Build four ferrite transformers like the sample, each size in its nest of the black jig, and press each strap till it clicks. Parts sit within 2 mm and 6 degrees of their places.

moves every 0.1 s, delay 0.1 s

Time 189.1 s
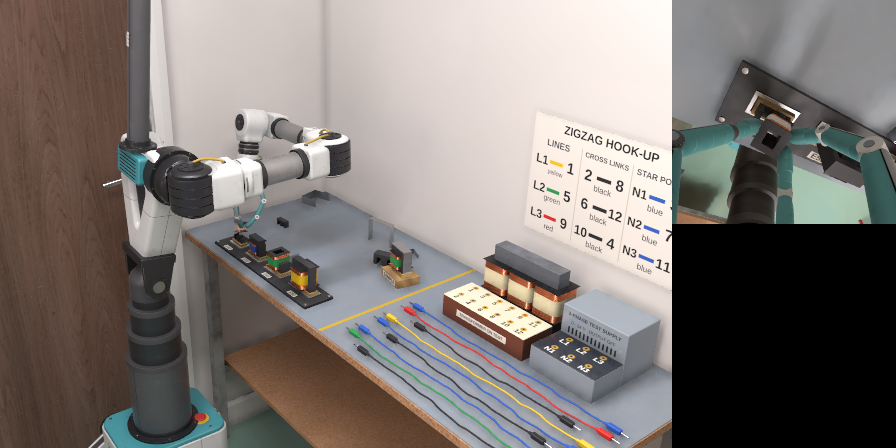C525 R433742773491596474560485422022t500469700i509506699m491506699e496671723

R498504500
R498503500
R499502500
R499501501
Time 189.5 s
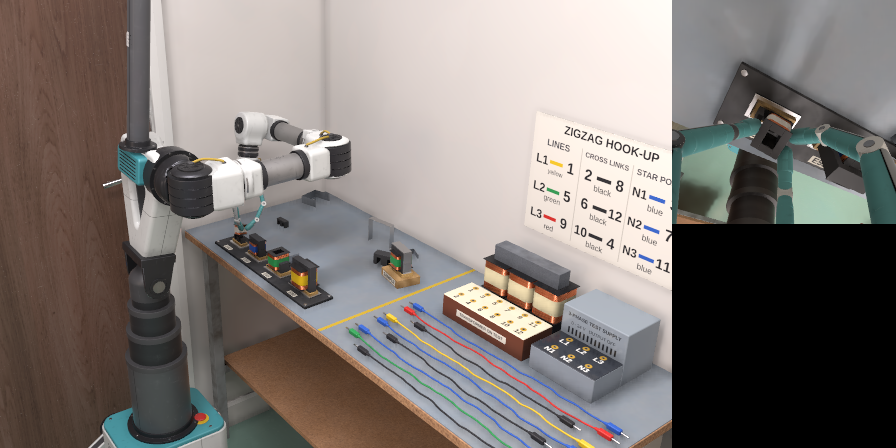C525 R433744773491596475560485421022t500469700i509506699m491506699e496672723

R498500502
R497500502
R497500502
hold
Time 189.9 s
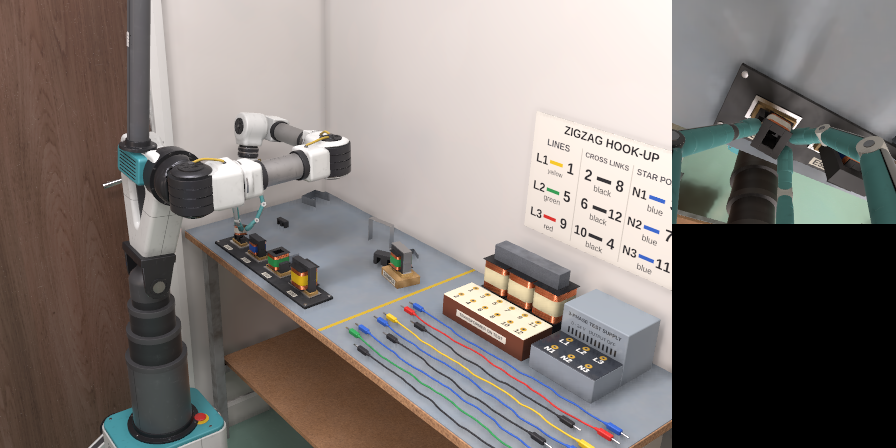C525 R433744773491596475560485422022t500469700i509506699m491506699e496672723

R498500501
R498500500
R498500499
hold
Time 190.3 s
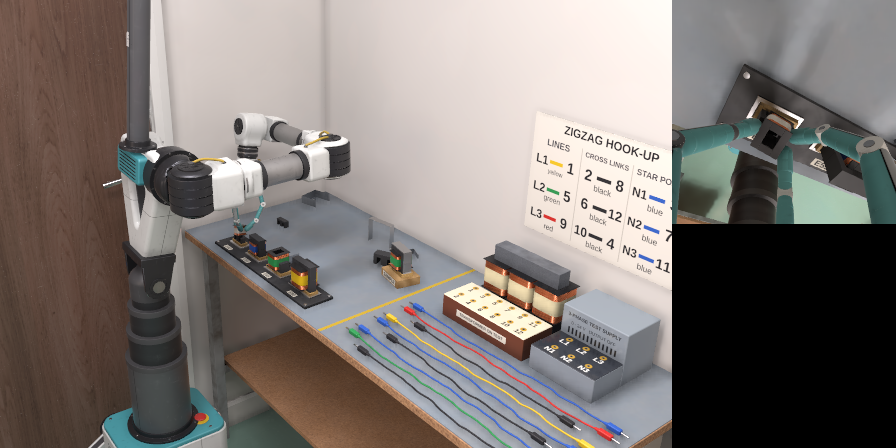C525 R433745773491596475560485421022t500469700i509506699m491506699e496672723

R498500498502500500500
R497500495508500500500
R498501492516501499500
R498502489521501499500
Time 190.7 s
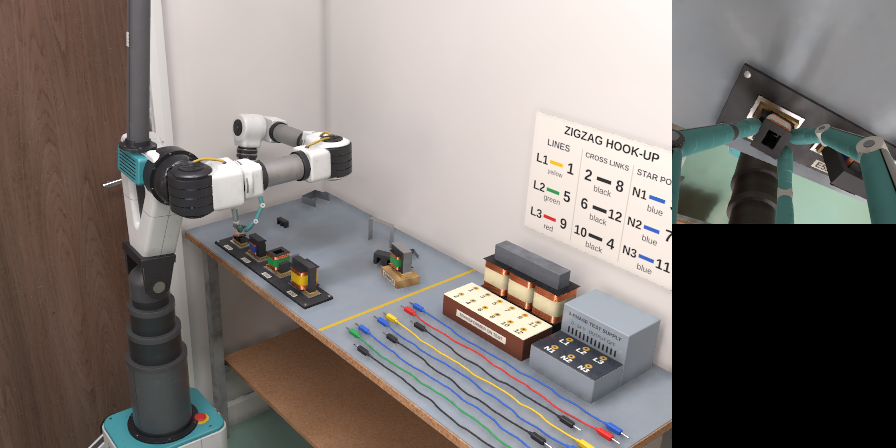C525 R432745773491598480560489421022t500469700i509506699m491506699e497672722

R498503489523501499500
R499503492517501500500
R499504496
R499506499
